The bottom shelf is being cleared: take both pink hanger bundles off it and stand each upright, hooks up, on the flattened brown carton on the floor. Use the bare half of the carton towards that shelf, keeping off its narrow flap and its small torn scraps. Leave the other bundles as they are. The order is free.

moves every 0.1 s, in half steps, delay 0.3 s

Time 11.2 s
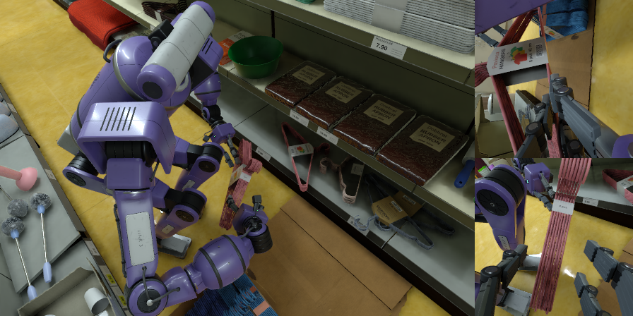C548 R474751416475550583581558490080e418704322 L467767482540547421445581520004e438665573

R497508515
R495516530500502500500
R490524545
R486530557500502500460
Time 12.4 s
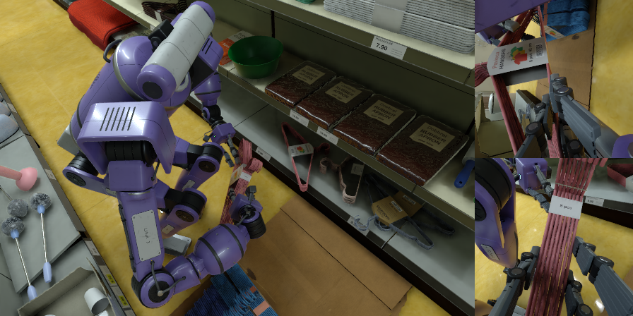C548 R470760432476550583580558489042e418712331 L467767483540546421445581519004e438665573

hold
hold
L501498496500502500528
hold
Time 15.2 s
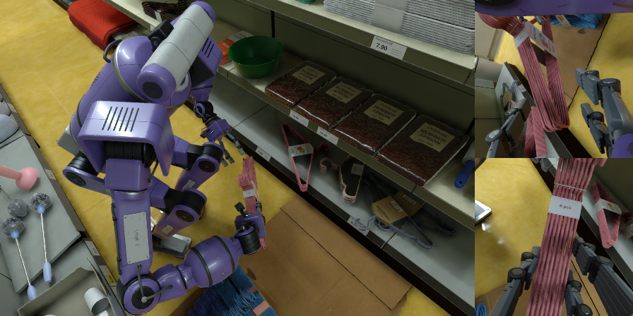C548 R484771416507563578597477509041e410707326 L467765486548554431422563496074e430661573

R514516482500494475500 L521516491491494514500
R511512487500496484500 L515512494494496512500
R506506490500498490500 L508508498
L504502501499500502500
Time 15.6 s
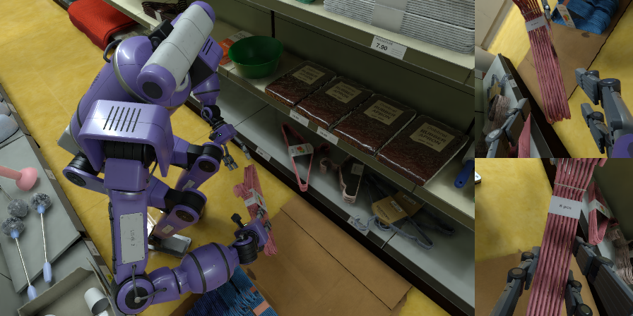C548 R488775411517561578588455515041e407708327 L472770483545555430416552486074e437666573

hold
hold
hold
hold
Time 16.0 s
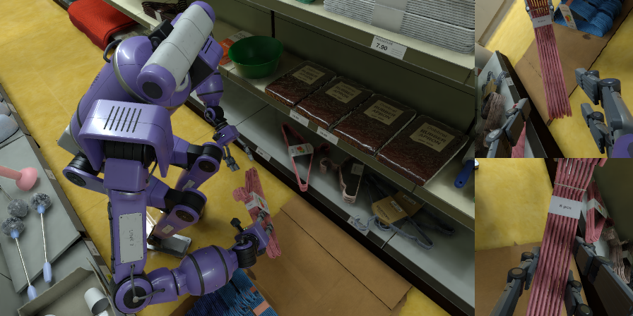C548 R489776409519560577586452516041e406708327 L473771483544555429414549485074e439666573

hold
L500502498
R500496500502500500500
hold
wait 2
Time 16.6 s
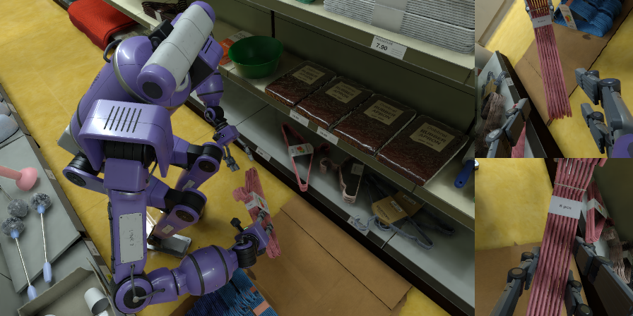C548 R489775409519560577586451516041e406708327 L473771483544555429414549485074e439667572

L504506491
L510514481
L518522471499500502500
L520526464499500502460
L519524467500500500460
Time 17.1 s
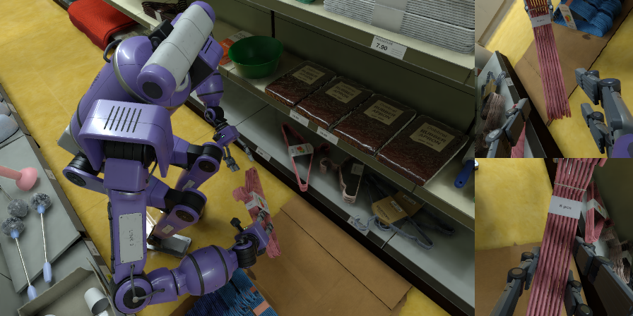C548 R489775409519560577586451516041e406708327 L474772482544555429414549485074e438669572

L515520474500500500460
L512516481
L509512486500500502460
L506506490500500500469
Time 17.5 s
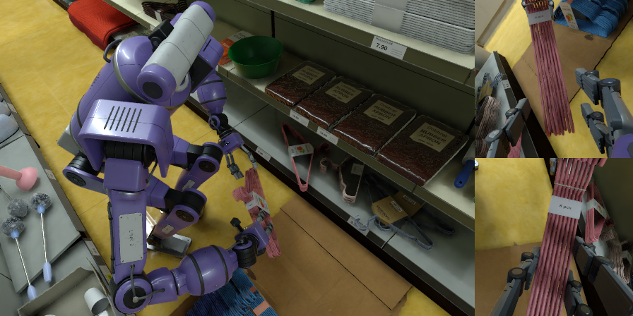C548 R489775409519560577586451516041e406708327 L478777475544555429414548484074e437678568

hold
hold
hold
hold
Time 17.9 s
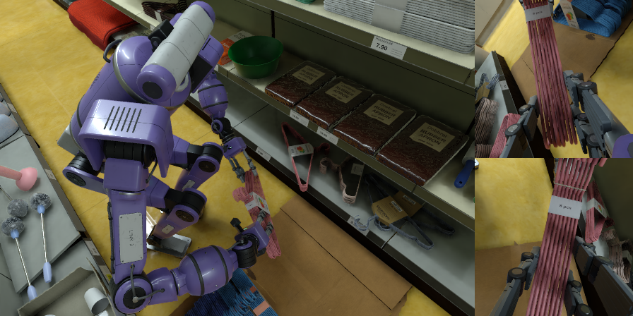C548 R489776409520561577586451517041e406707327 L480780472544555429414548484042e437680567

hold
R499500504502500501539
hold
L501498498500500500500
R500498502
R500498502502500500500 L500500498
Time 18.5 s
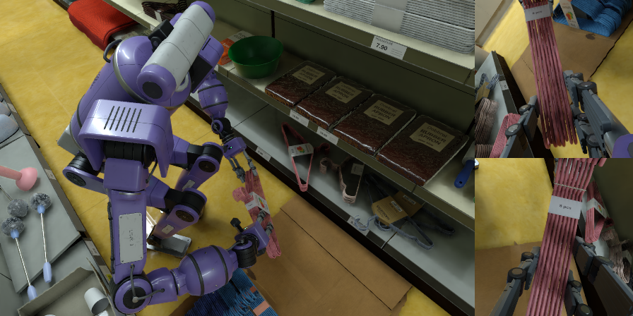C548 R489776409519561577586451516041e406708327 L480780472543555429414548484041e437680567

hold
hold
hold
R497496495
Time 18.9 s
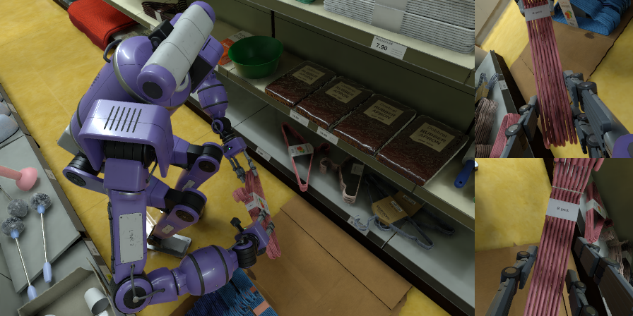C548 R489775410520560578586451516079e406708327 L479780472543556430413548485041e435680567

R494490485
R493480471 L501508498500498500500
R492468459 L503524495502494500500
R489462453 L506548488502490501500
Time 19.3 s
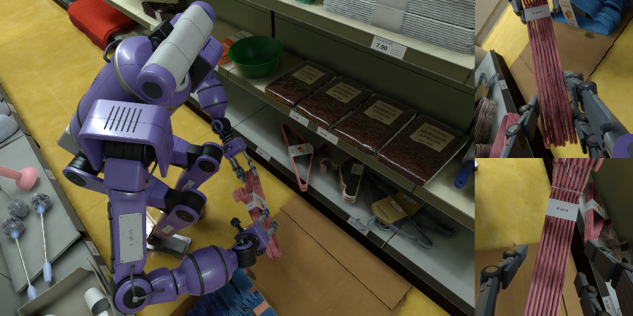C548 R488775409520560578586451516080e405707326 L480780472543556429413548485041e436680567

R487464452 L510572481505484505500
R489470460 L521582468504478509500
R493476471 L533582455499474513500
R496486482 L546568442491472516500
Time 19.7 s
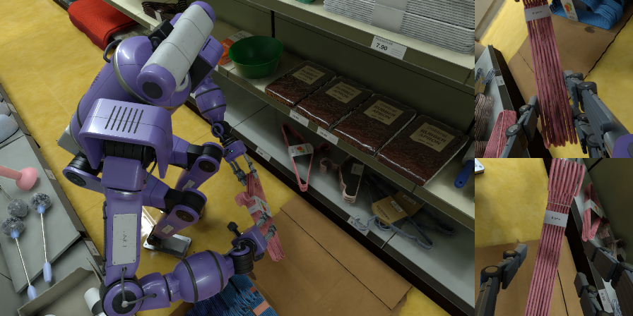C548 R486768400520560578586451516080e401699320 L481788471546559434414547482041e425691559

L556546434487472522500
L562522430480474521500
L567502427474476520500
L568500429472480521500
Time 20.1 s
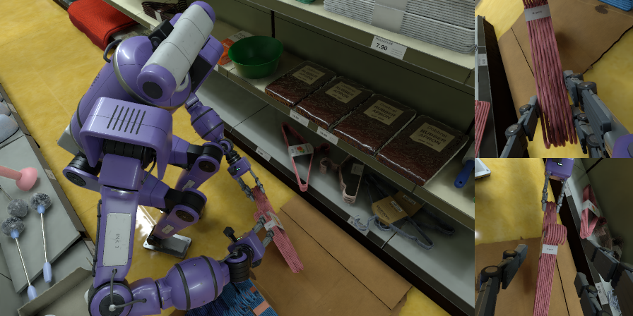C548 R485763394520560578586451516080e400695317 L489805461550565443413536466041e406712530

L568508431474482520500
L558528439475484516500
L544548453480488511500
L527556475489492507500
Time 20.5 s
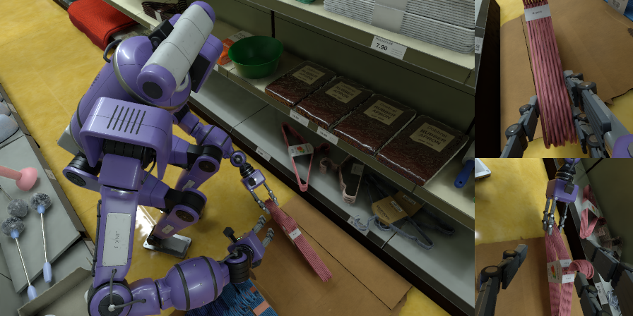C548 R485763394520560578586451516080e400695317 L505809444548564440417511445041e412723512

L511548493
L500534500498500500500
L498524500
L500514500
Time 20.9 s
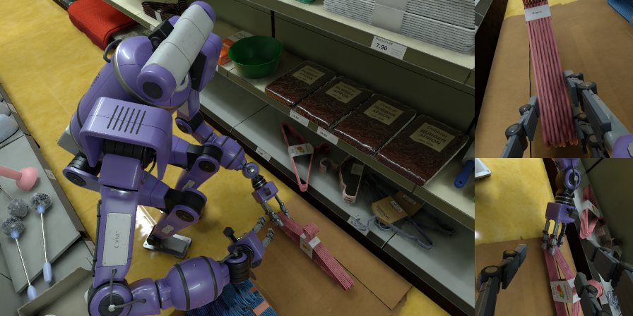C548 R485763394520560578586451516080e400695317 L512820437548562438421501439041e426728507

hold
hold
hold
hold
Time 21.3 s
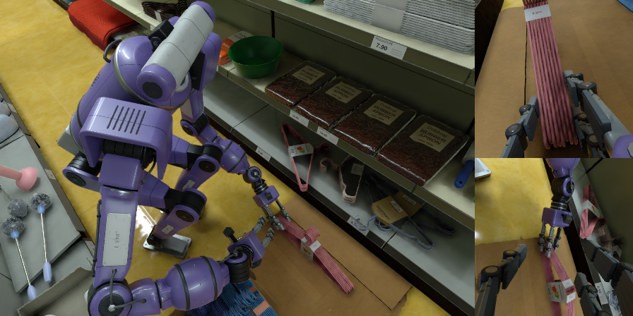C548 R485763394520560578586451516080e400695317 L512824437548562438421500439041e428729506

hold
hold
R500502498
hold
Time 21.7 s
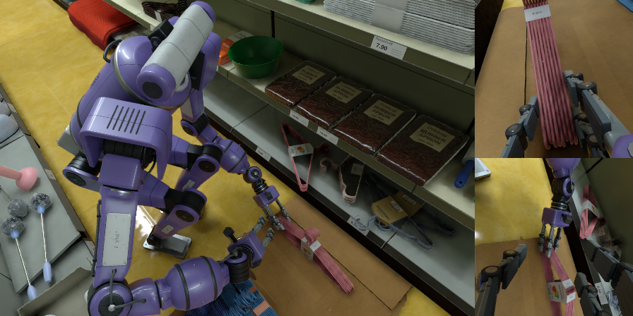C548 R485763394520560578586451516080e400695317 L512824437548562438421500439041e428729506

hold
hold
L498500500500500498523
hold
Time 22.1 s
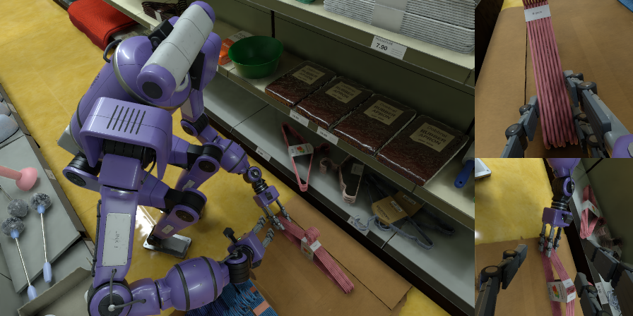C548 R485764394520560578586451516080e400695317 L512824437548562438421500439041e428729506

hold
L500500498
hold
hold
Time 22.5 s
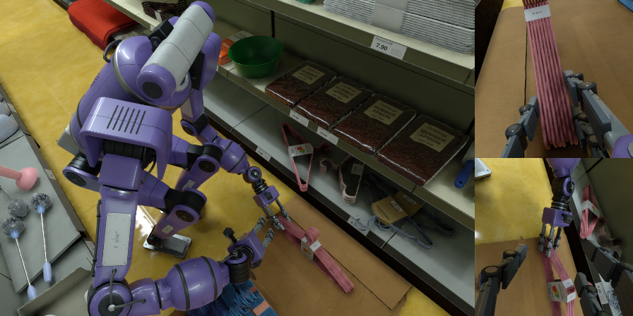C548 R485764394520560578586451516080e400695317 L512824437548562438421500439057e428729506

L497492503
L492478510
L486458520
L480438527e455478543
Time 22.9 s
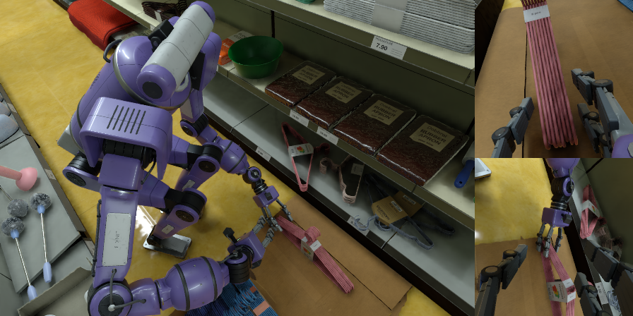C548 R485764394520560578586451516080e400695317 L512823437548562438421500439064e427729506

L480428539501500498500e439472539
L485428561508500490500e437468537
L494436579515500484470
L502448590518502481500
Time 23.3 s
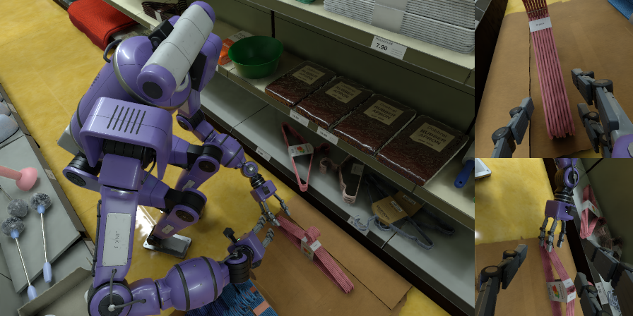C548 R485764394520560578586451516080e400695317 L508813442548562438421501439064e418724514

L508456597522502479500
L511462600523500476500
L511466602526500478500
L509470603526500480500
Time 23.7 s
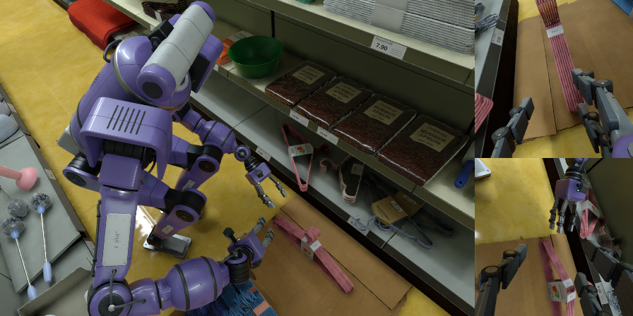C548 R485764394520560578586451516080e400695317 L508800460555563445421517441064e407716524

L508472603529502483500
L509474603531502485500
L510478604532500486500
L506480605532500488500
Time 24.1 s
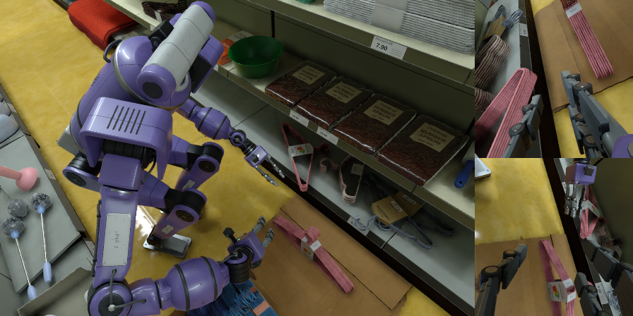C548 R485764394520560578586451516080e400695317 L509793482565563457425540447034e402708533

L506480605533500490500
L506482605535500492500
L506482605535500492500
L504484606536500494500
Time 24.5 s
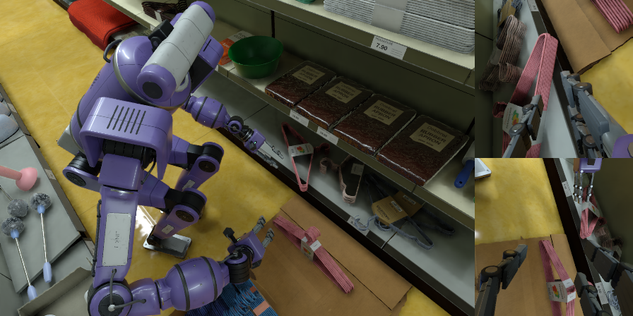C548 R485764394520560578586451516080e400695317 L511788505570566472429558460034e397702536

L505486600534500494500
L504488589532500495500
L503490573526500498500
L500492553518500498500
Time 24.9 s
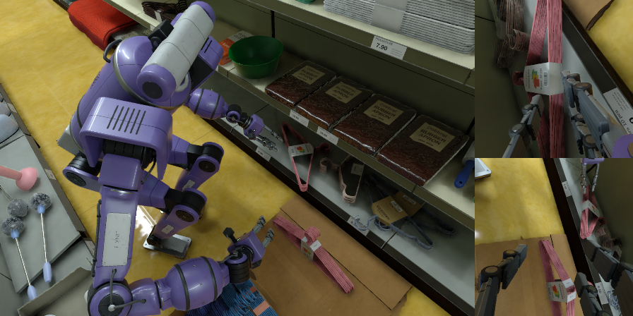C548 R485764394520560578586451516080e400695317 L513784530574567491433571480034e395699537

L501496531510498500500
hold
L500500500502500500500
hold
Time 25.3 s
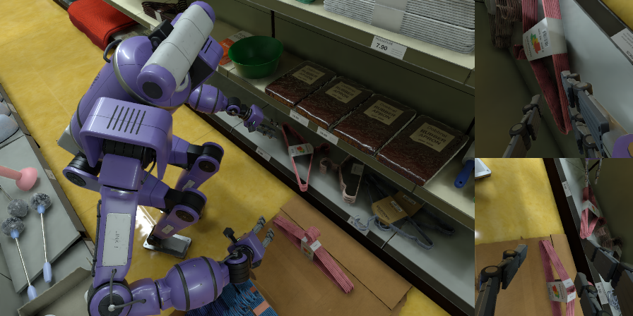C548 R485764394520560578586451516080e400695317 L513782542575566500434574490034e394699538

L500500500
L502510501
L507526503502498501500
L513542503504498501500e521536475
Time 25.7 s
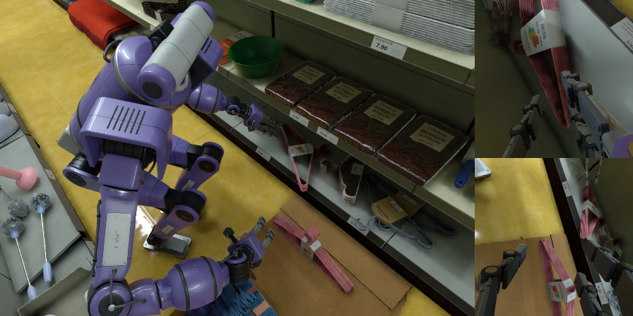C548 R485764394520560578586451516080e400695317 L513782543575566501434575491034e394699537

L526550504504498501500e533542476
L530546505e538536485
L529532501
L523522501500500502466
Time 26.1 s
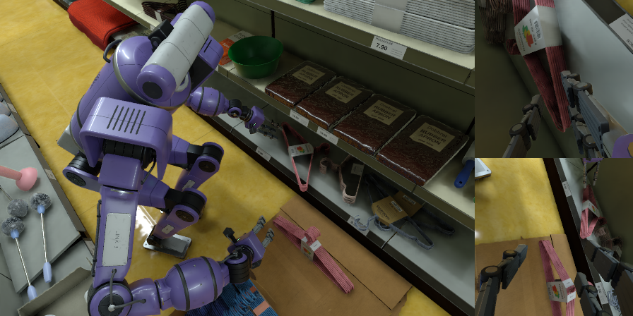C548 R485764394520560578586451516080e400695317 L515789544574567503434574492034e398705534

L521520501
L516514500
hold
L504498499
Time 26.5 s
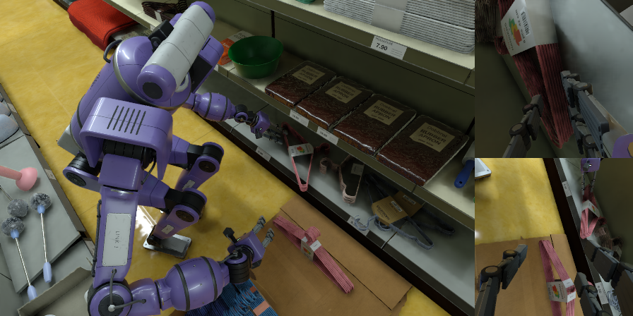C548 R485764394520560578586451516080e400695317 L522796544574567503433574492034e405710533

L502496501
L504496501
hold
L502496500500500498500
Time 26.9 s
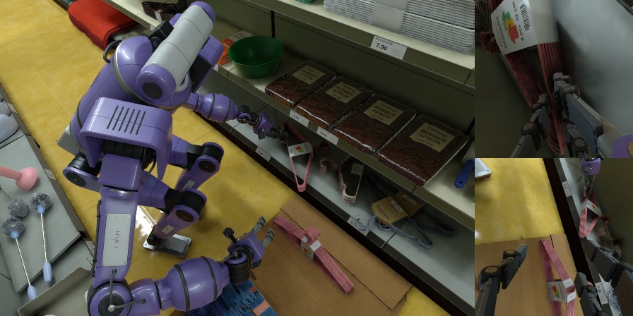C548 R485764394520560578586451516080e400695317 L523796544574568503433574493008e406710533

hold
hold
hold
R503502512501502506500 L498490499
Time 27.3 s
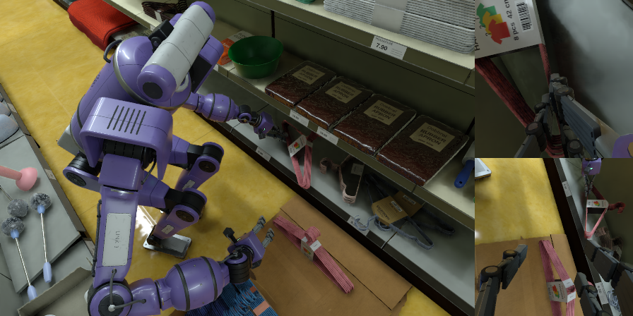C548 R485764394520560578586451516080e400695317 L524796544574568504433574493004e406711533

R505502523503504512500 L493482497
R506504536506506519500 L491472496
R507506546508508525500 L488464491
R511504555507510531500 L477458483499502496500
R512504559506510534500e544532523 L467456475500504492500
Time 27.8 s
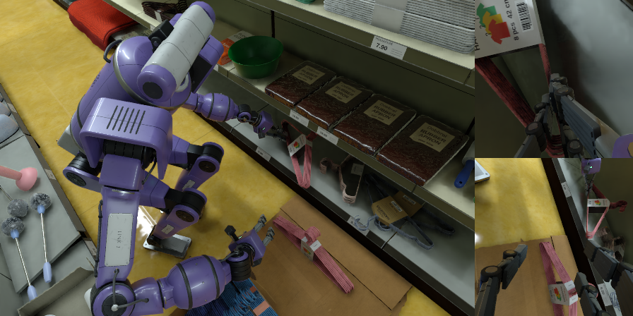C548 R485764397518560578589456513080e403698318 L523793544573568504433574493004e404710532

R514504558506510536500e543534527 L458468459501506487500e445484468
R513502556504512536500 L452482445503508485500e442488454
R513500555502510536500 L450494442505510485500e449482467
R512500553502510536500 L450500442505512485500
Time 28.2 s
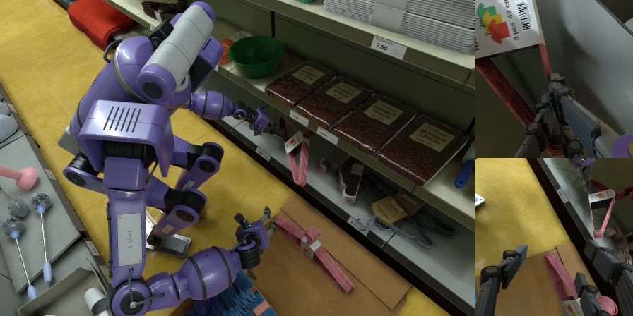C548 R488765409509558581598478505080e412705323 L517785540576565503435576496004e394706527

R513500548502510536500 L449500440503514485500
R513498546500510537500 L447496440499516486500
R513496546498508535500 L448494444497518488500
R514496544498508535500 L451492448498518490500
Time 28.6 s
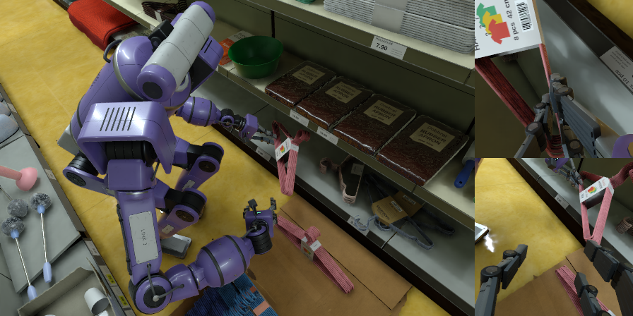C548 R490766421499558582600506497080e423710329 L506783527582557500444582504004e384701522

R513496538498508533500 L459492454498516492500e500464545
R510496535497506530500 L465492463498514492500e506470542
R508496525497504521500 L473494473497512495500e507480531
R506498515497502515500 L483496481497508497500e505486521
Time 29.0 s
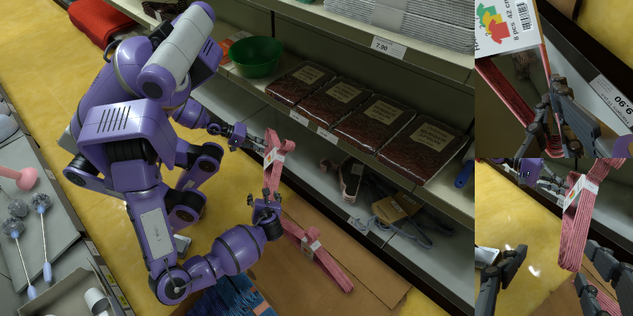C548 R493765431488557582594533490080e433714335 L495782515586550489451587511004e381693530

R504498507 L494496491
L497498497
R500500500
hold
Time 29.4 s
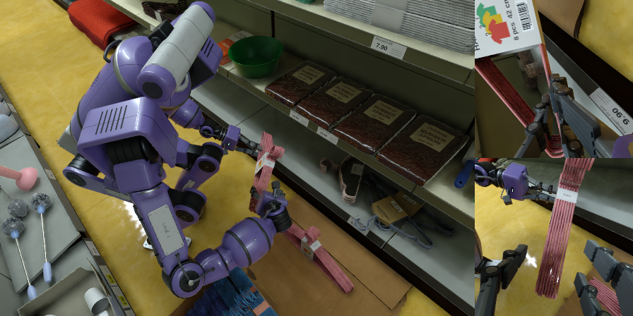C548 R495764436482556581587547487080e439715338 L490781510587547483455588514004e381690534

L502500500496500499500
hold
R499504506 L500498500
R496514519
